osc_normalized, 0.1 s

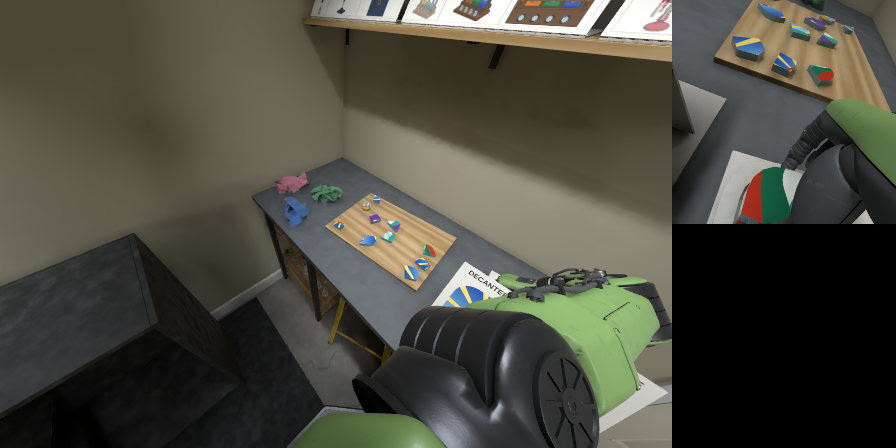R 38 -661 42, 1 19 -98, 99 -11 -1, 31, tips 16 15 124, 15 78 125, 6 45 62, -10 43 56. Base. Head -40 45. Camera 113 -56 732, 54 -45 -71, -64 -77 0

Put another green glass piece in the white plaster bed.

[0.000, 0.000, 0.000, -0.010, 0.009, 0.014, 0.66, 0.000, 0.000, 0.000, 0.000, 0.000, 0.000, 0.000, 0.000, 0.000, 0.000, 0.000, 0.000, 0.000, 0.000, 0.000, 0.000, 0.000]
